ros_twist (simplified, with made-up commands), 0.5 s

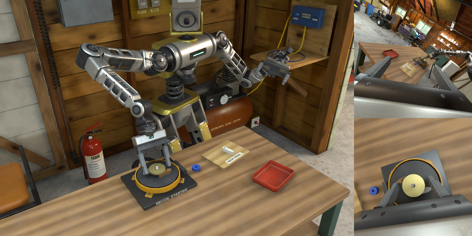R 356 -517 76, 44 -15 -88, -32 -95 0, 76. L 431 108 236, 28 -96 -7, -90 -29 32, 110. Base. Camera 1015 -1079 745, -61 62 -49, 73 69 -4

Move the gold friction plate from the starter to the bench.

right_twist: {linear: {x: 0.000, y: 0.000, z: 0.005}, angular: {x: 0.00, y: 0.00, z: 0.00}}
right_gripper: {position: 0.051}
left_twist: {linear: {x: 0.000, y: 0.000, z: 0.000}, angular: {x: 0.00, y: 0.00, z: 0.00}}
left_gripper: {position: 0.110}
cmd_vel: {linear: {x: 0.000, y: 0.000}, angular: {z: 0.000}}
